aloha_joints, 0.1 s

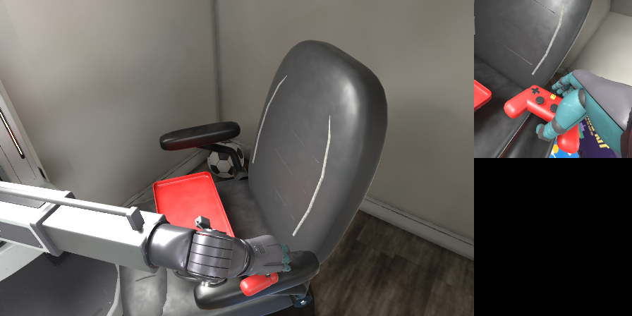R joints -16 99 209 38 -78 -43, 710 330 702, -16 18 -97, 48 88 9, 80, tips 15 0 122, 21 95 122, 4 95 123, -12 96 119, -28 95 102. Torso joints 261. Camera 935 -46 1345, -47 63 -62, 80 60 -1
[-0.280, 1.735, 0.209, 0.666, -1.353, -0.743, 0.86, 0.015, 0.000, 0.122, 0.021, 0.095, 0.122, 0.004, 0.095, 0.123, -0.012, 0.096, 0.119, -0.028, 0.095, 0.102, 0.261]

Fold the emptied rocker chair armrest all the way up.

[-0.281, 1.739, 0.209, 0.666, -1.356, -0.740, 0.86, 0.015, 0.000, 0.121, 0.022, 0.095, 0.121, 0.004, 0.095, 0.122, -0.012, 0.096, 0.119, -0.028, 0.095, 0.102, 0.261]
